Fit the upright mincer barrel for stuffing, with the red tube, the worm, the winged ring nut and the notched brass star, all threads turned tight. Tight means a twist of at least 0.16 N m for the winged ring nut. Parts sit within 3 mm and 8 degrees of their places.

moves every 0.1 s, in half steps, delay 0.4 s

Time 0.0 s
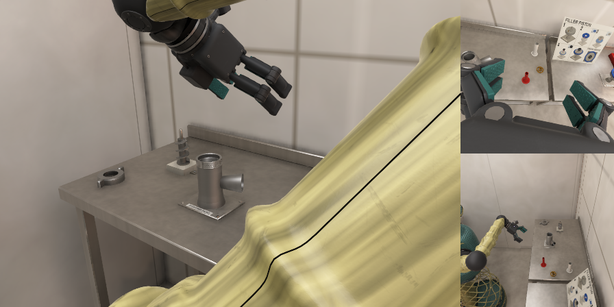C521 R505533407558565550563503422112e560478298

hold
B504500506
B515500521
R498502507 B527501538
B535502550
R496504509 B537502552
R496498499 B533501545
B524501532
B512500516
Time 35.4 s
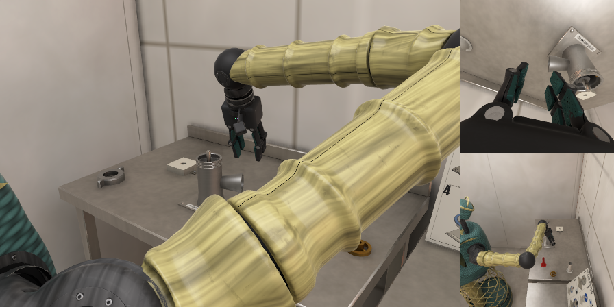C521 R511587481514593534409498542044e580522366

R580534440485506506500e533540435
R580532440485506506500e529542437
R578532440485506508500
R578534440485508508500
R579534442485506506500
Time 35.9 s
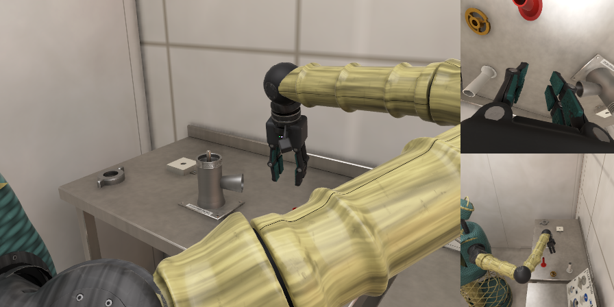C521 R534597465509597521412498547044e591533347

R577534445485506506500
R566534452486506504500
R551534462488504504500
R527528478
R509522493
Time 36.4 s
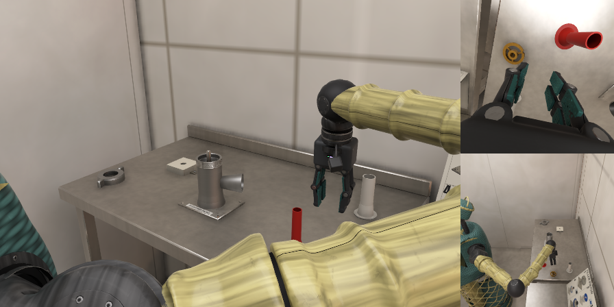C521 R556607448502600507415498552044e597544330

R500512498
R498504500
hold
hold
hold
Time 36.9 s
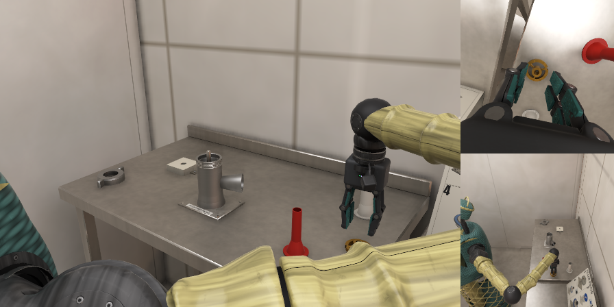C521 R566615441499600500416499555044e598548325

hold
hold
R496500501
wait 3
R500512502
R501528504
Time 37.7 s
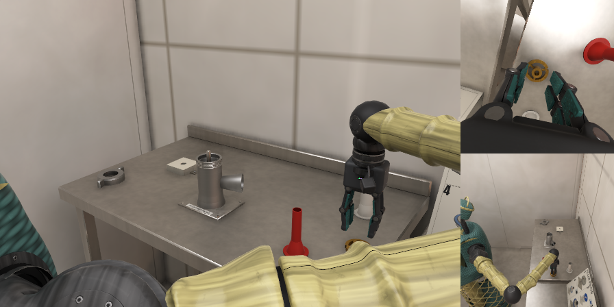C521 R566615442500600500416500555044e598548325

R501540504e501512506
R501540504
R500534500
R498524500
hold
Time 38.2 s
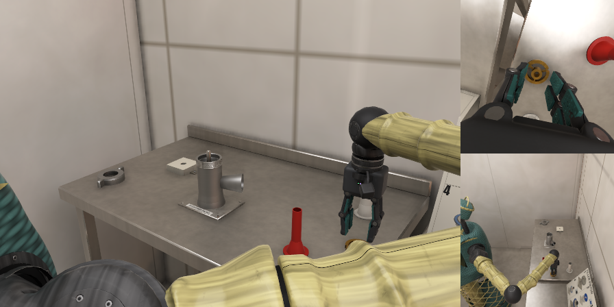C521 R566621442500600500416500555044e598549326

R498502500
R498500498500500500460
R500500498500500500460
R500500500500500500460
R500502500500500500490
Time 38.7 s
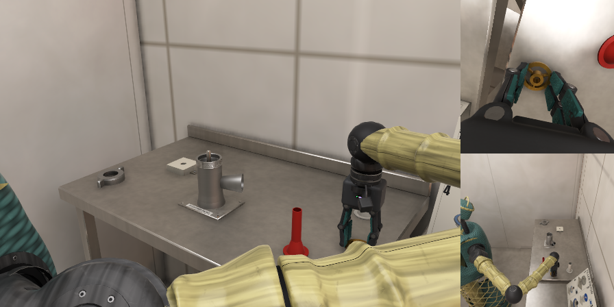C521 R566626443500600500416500555044e598550327

R498502500500500500490
R498502500500500500490
R498502500500500500490
hold
hold
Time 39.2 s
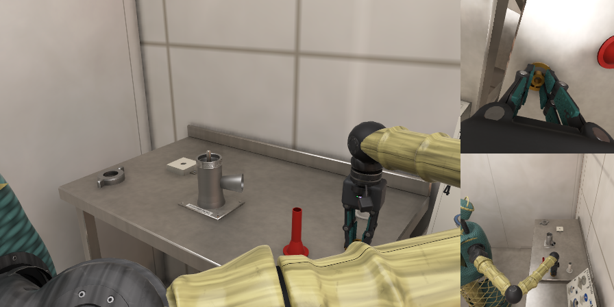C521 R566626442500600500416500555022e598550327

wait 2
R496482501
R491462505500498500500
R467450523500490500500
R441450541500482500500
R424452551500478498500e482462569
R419452554500476500500
R417452552500476502500
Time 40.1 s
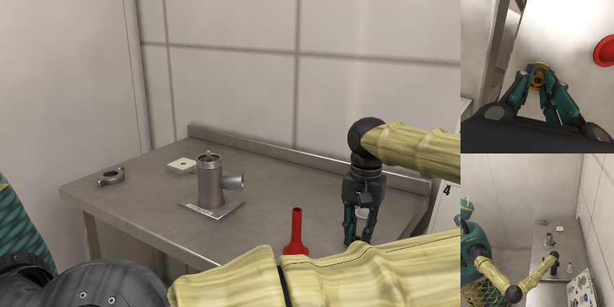C521 R564621443499600500415499553021e597547330

R420452552500476502500
R423454553502476500500e468462571
R421454554502476500500e465466570
R419454554500476500500e461466570
R419452554500476502500
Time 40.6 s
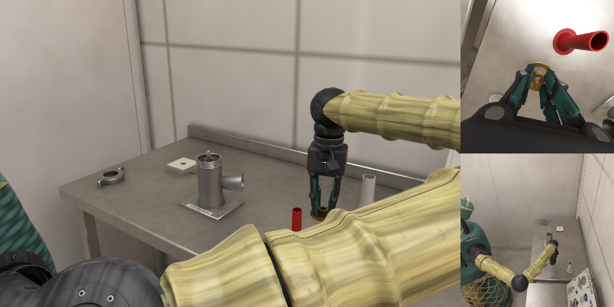C521 R544608457499600500406500534021e590535349

R421454554502476502500
R420454552502476500500e453466565
R421452554500476500500e451474568
R419454554500476500500e447474566
R419456554502476502500e444474562
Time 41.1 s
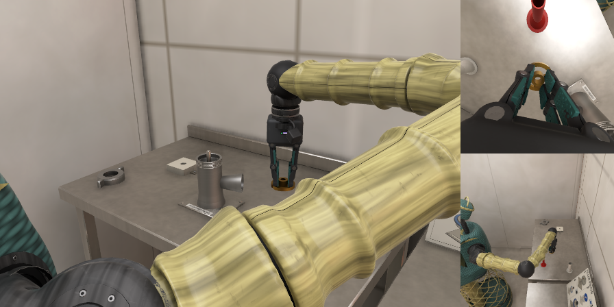C521 R522596473499600500401499511021e579525369

R421456554502476502500e442476561
R419462554502476500500e438482563
R417474554502476500500e437490566
R424488549500478500500e442496559
R439500541500484500500
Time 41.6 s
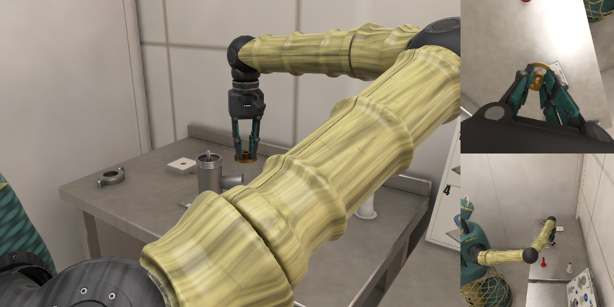C521 R500584488499600500401499488021e564517388

R463510523502490502500
R485514508
R498512500
R500506500500500500500
hold
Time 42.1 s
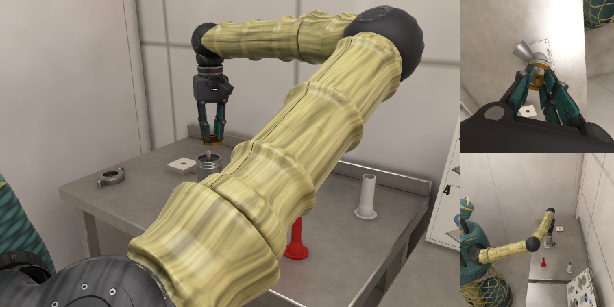C521 R480580501499600499405499469021e550516402

hold
R500498498
hold
hold
hold
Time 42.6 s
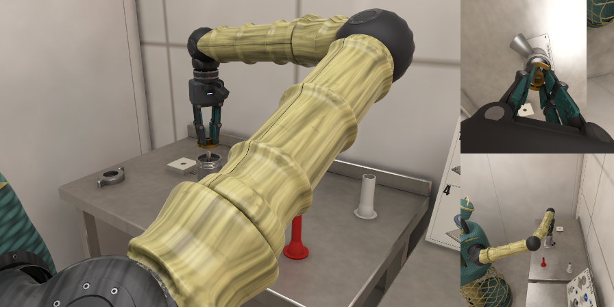C521 R480582502498600500405498468021e549517403

hold
R500500498
hold
hold
hold
R499508496500496500500
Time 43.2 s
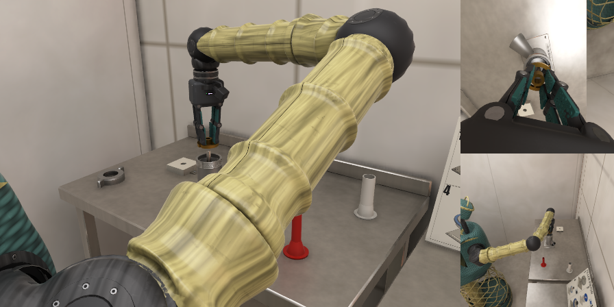C521 R480582501498600500405498468021e550517402

R499518494500492498500
R499524496
R500524500e505516503
R500524500
R500522500
R500518500
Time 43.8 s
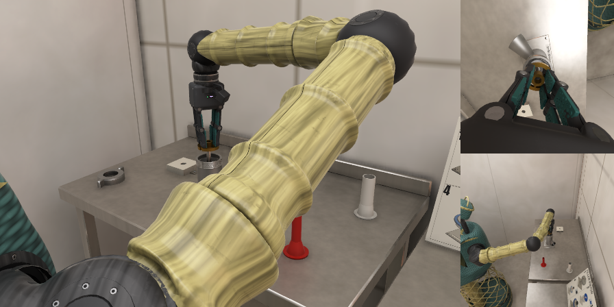C521 R480585501499600500407499465021e550518403

R498514500
R498512498
R500510498
R500508500
R500510500
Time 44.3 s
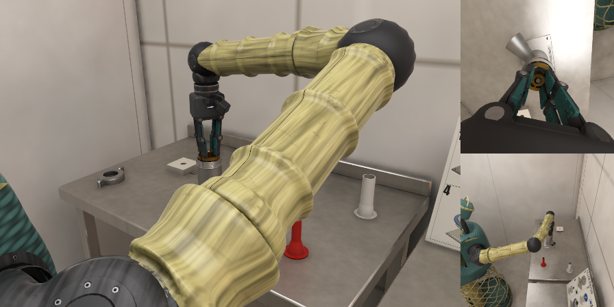C521 R480591501499600500407499465021e551521403

hold
hold
R500506500
R500504500500500502512
hold
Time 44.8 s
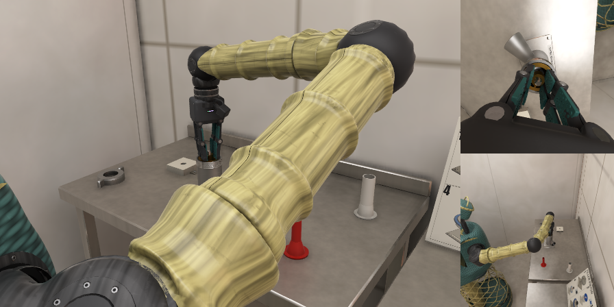C521 R480593501500600500407500465021e551521403

R500504500
R500504500498500500500
hold
hold
R500484500e502500498
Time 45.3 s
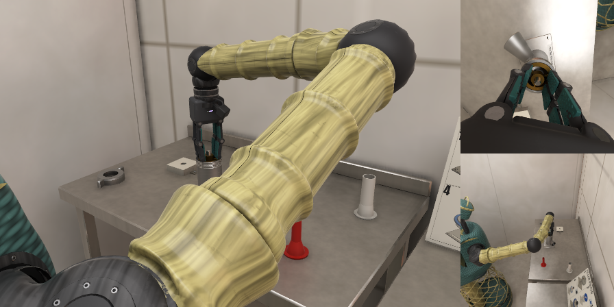C521 R480593501499600501407499465033e551521403

R503466495500502500518e505492491
R518460471506508501500e529480464
R536470442512516500500e557480435
R551482422514520500500e575490417
R557496415516524500500e578498406
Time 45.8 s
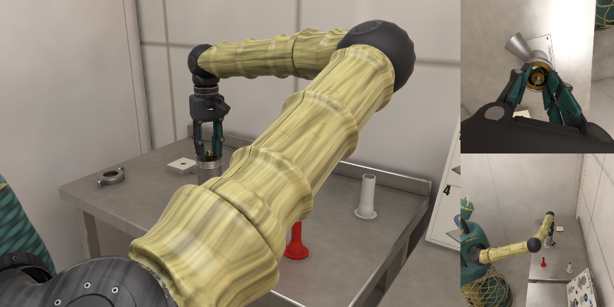C521 R480590500499600500406499465040e551520403

R555504415516526500500e575504402
R552504414516524500500e571512403
R554506414516524500500e569518399
R556510413514524500500e563526400
R557514415514524500500e560534399
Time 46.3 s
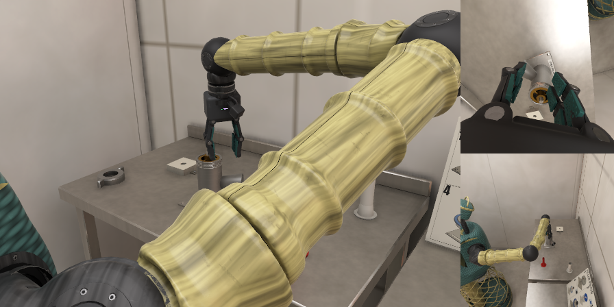C521 R493586480501599515401503484052e570518380

R555514415516524500500e554540397
R555514415516526500500e552548394
R554512414514526500500e547558392
R555512415514524500500
R555518419514524500500
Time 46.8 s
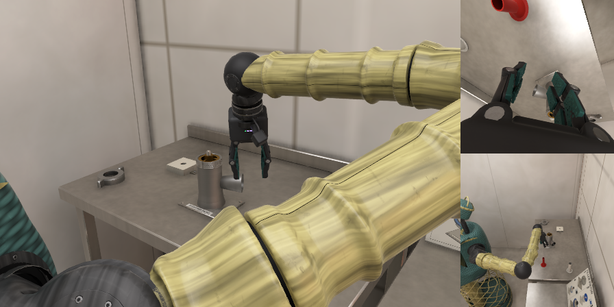C521 R509589457506595530400504508052e588526351

R548524437512520498500
R537532458510514499500
R520530483504508499500
R508522499
R501512504
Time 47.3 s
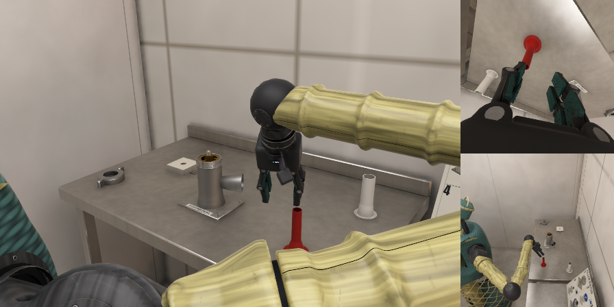C521 R524593435513590542405500530052e598545322

R501504504
hold
R500500500
hold
hold
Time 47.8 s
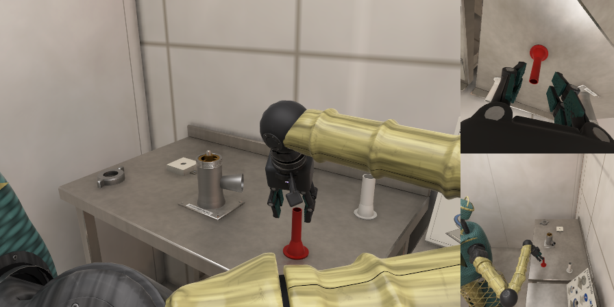C521 R527599433515589544406499534052e599549318

R501512506
R506526513
R509540523
R512548527
R510546525
R509538521
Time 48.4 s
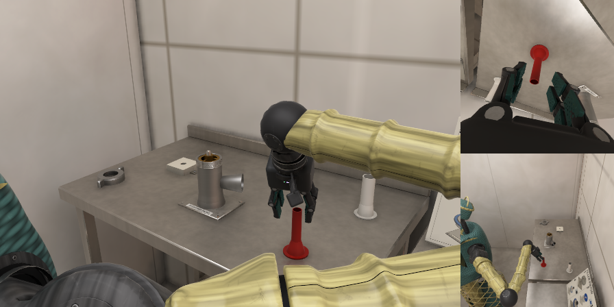C521 R527601434515589543406500534052e599549318

R506528515
R503522510
hold
hold
R498498500502502500460
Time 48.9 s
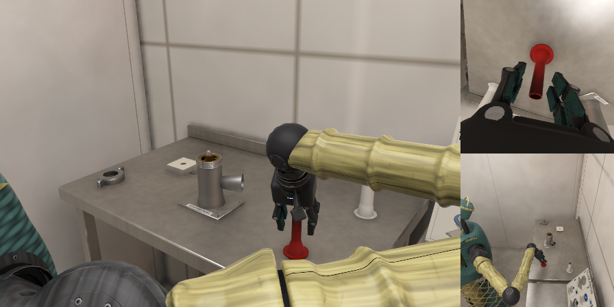C521 R531612440515589543406500534052e598549323

R498500500502502500460
R498500500500500498460
R498500500500500498469
R498498500500500500500
hold
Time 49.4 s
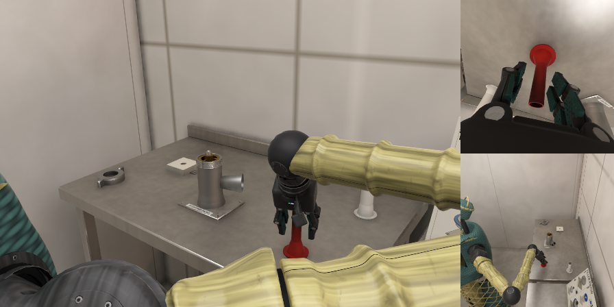C521 R531614441515588544406499534042e598549323

hold
R500500500
hold
hold
R496478503
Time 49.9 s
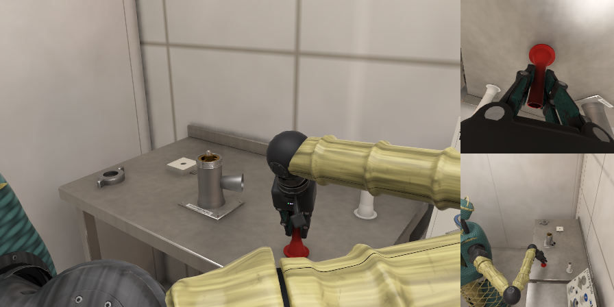C521 R531615441516589544406500534020e598549324

R493458507500498500500
R475448526500496500500e491470534
R456446549500494500500e485454563
R444446564498490500500e477444580
R441446569500490500500
R441442567500490500500
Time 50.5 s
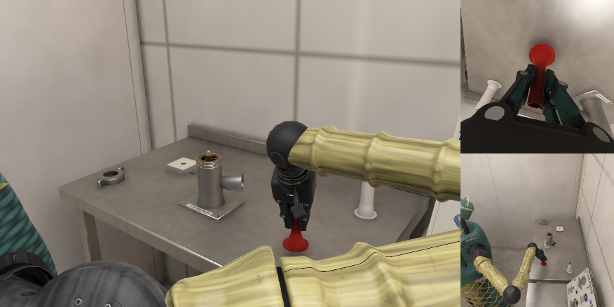C521 R529607444515588544406499533020e597545327

R441440567500490500500
R441442569500490502500
R441444569502490502500
R441444567502490500500e459460566
R441444567500488500500e455464567
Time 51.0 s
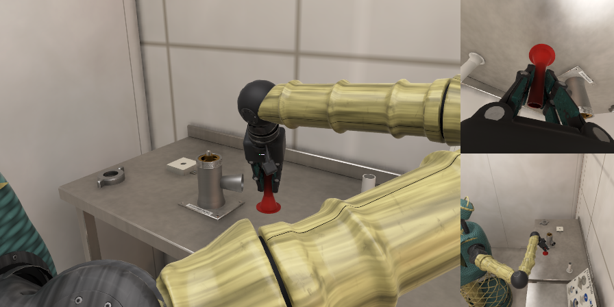C521 R513592462511589544403500524020e589528349

R441444569500490500500e452462563
R441444569502490502500e450464562
R439450569502490502500e448470562
R439458569502490500500e446476562
R445480564500490500500e450486560
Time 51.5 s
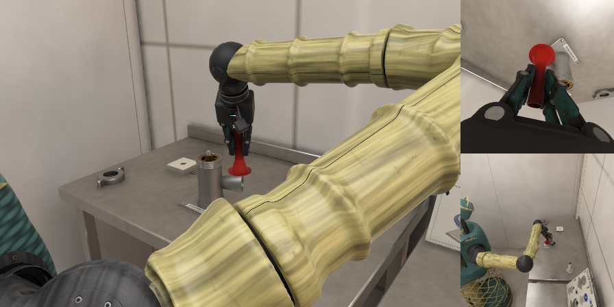C521 R497576482506589545401500515020e576516368

R453498555500492500500e459494550
R473512534
R490518512
R498512500
R500504500
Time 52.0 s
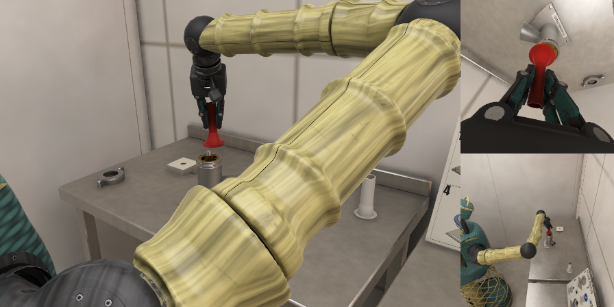C521 R482568500502590544400500506020e562510385

R498502500
hold
hold
hold
R498512500
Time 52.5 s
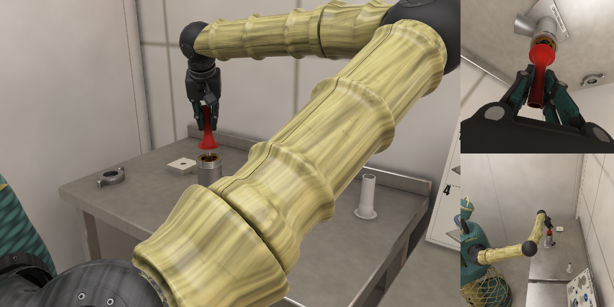C521 R480571501502589545400499505020e561511387

R496528501
R496534501
R498530500e505516505
R500522500
R500516500
R500510500
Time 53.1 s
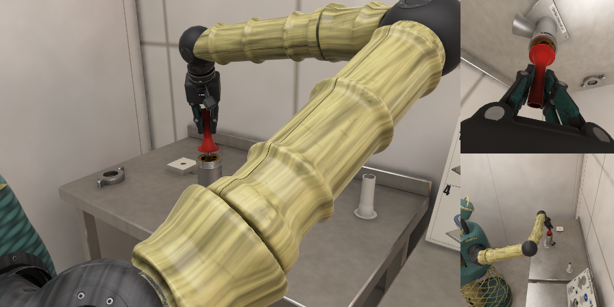C521 R480575502502589545400499506020e561512388

R498508500
R498508500
hold
hold
R498506500
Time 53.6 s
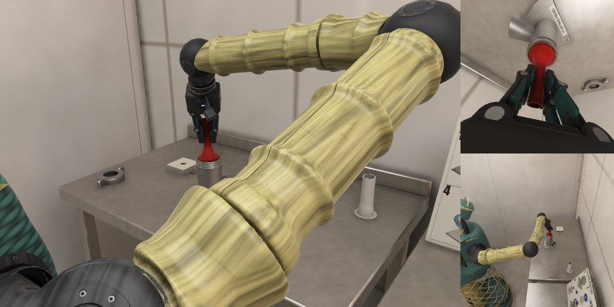C521 R480580502502589545400499506020e561514389

R498504500500500500527
R498502500
hold
hold
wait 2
R500500500
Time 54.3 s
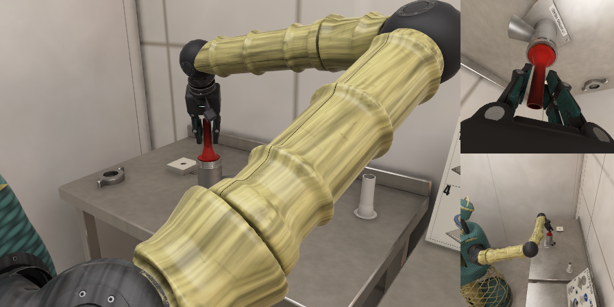C521 R480580502502589545400499506047e561514389

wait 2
R499482492
R498460484500500500540
R493434479500498500540e503478481
R483418480502498500540e498474484
R462420501504498499537e478468503
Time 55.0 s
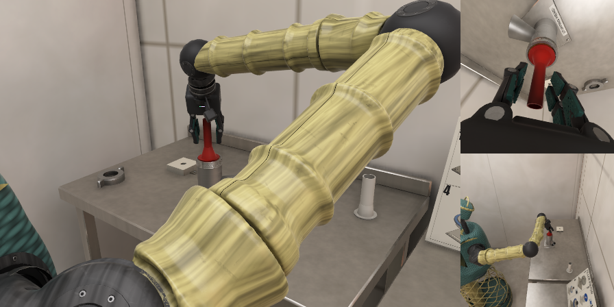C521 R480579501502589545400499506047e561513388

R437436525506496499500e457468526
R419466542508494501500e446476544
R414498547510494501500e443488551
R418526546510496501500e445502554
R421546541510496501500e447512556
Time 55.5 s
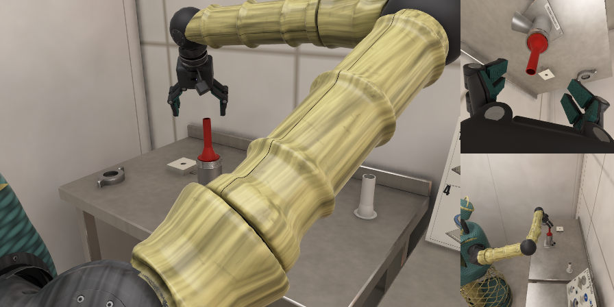C521 R472560500501588548400499503112e557506388

R421554542510496501500e449516554
R421556542510494501500e445518554
R421556542510494501500e445520552
R423554541510496501500e443524553
R421556542510496501500e441526551
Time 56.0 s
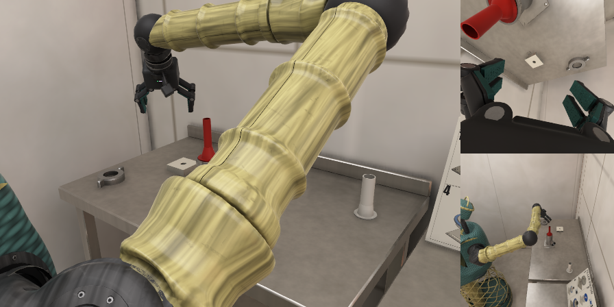C521 R449567513499583555400499499112e542506403

R421556542510494501500e438528549
R421556542510494501500e436530547
R423556541510494501500e436532545
R421554542510494501500e433536544
R423556541510496501500e431540542
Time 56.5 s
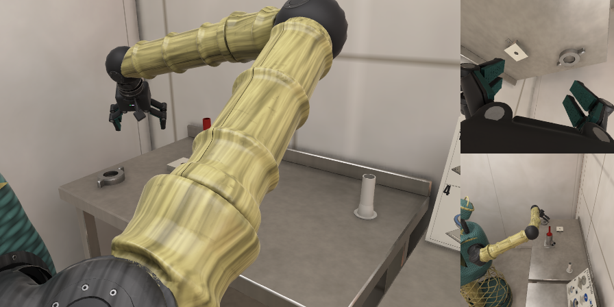C521 R428581524496579562400499494112e525512417

R423556541510496501500e431540538
R425556539508496501500e432544536
R442556532508496501500
R463554527
R482540519504498501500
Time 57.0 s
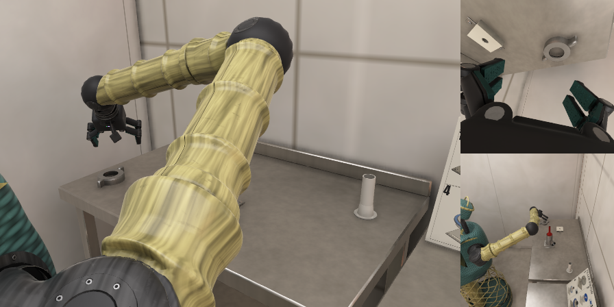C521 R406596536493573568401500489112e505522429

R495526509
R498512502
R500506500
hold
hold
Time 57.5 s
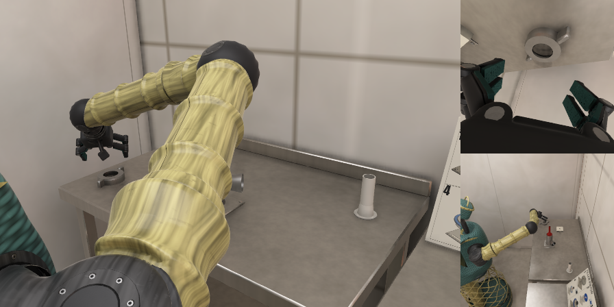C521 R397608542491571570401500487112e495530434

hold
hold
R499512504
R499528510e495524507
R500546516e490536512
R501556520e488540512
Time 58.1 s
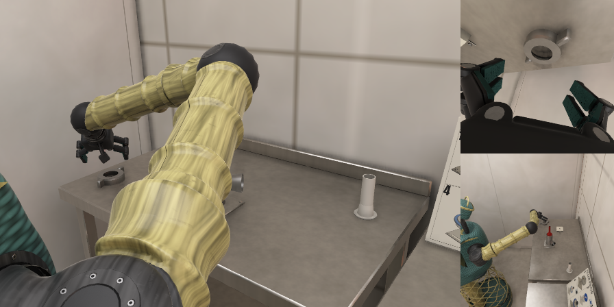C521 R397609542491570570401500487112e495531435

R499552518e485534510
R498544514e485532510
R497532510e489526508
R499524508
R501512504
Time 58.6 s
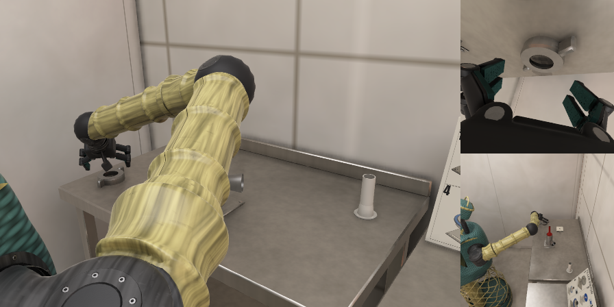C521 R397620546491571570401500487112e492539437

R500502500
hold
R500498500500500500460
R500500500500500500460
R500500500500500500460
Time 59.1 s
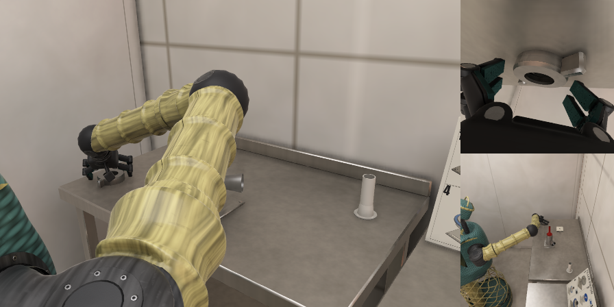C521 R396627549491571570401500487112e491543438

R500500500500500500460
R498500500500500500490
R498500500500500500490
R500500500500500500490
hold
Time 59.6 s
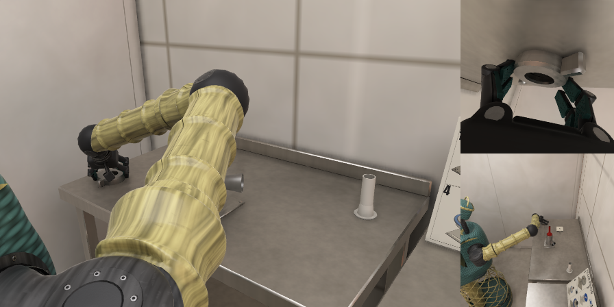C521 R396626549491571570401500487085e491543438

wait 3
R500482500
R505460495
R526442484e535462487
R546436471e560458479
R562434467500498500500
R566434464
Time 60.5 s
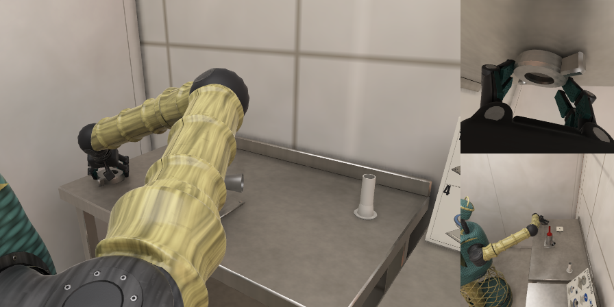C521 R397623548491570570401500487085e491540438

R567432462500498500500
R567432460e577456459
R569432460498498500500e577462457
R569432462e572460453
R567432462500498500500e570458450
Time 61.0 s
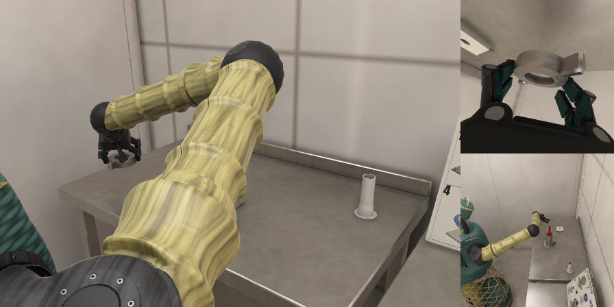C521 R413605539490570571401500486085e510526429

R567432462e567464448
R569432462
R569434462498498500500
R569434462
R569432462500498498500e562478441
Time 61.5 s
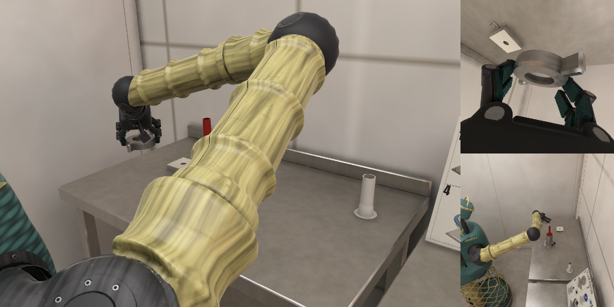C521 R432587529489570571401500484085e530516416

R569432462500498498500
R567432462
R567432462500498500500
R569436460e557496435
R577456457498498500500
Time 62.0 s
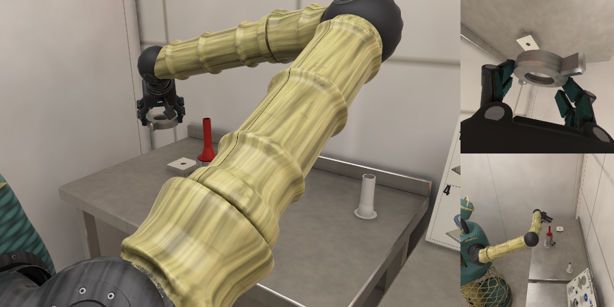C521 R451569518488570570402500483085e548508399

R583478456
R573500461500498500500
R554516468e544526457
R530522484
R511518494
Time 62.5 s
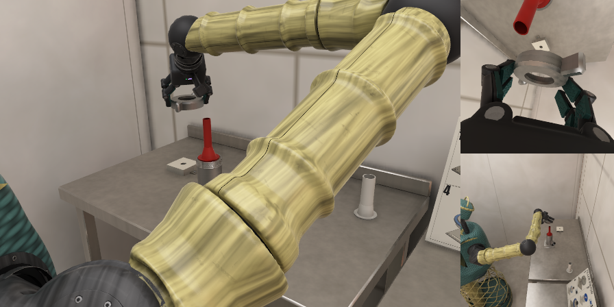C521 R472556507486570570402499481085e564507380

R502510498
R498502498
hold
hold
R498518498
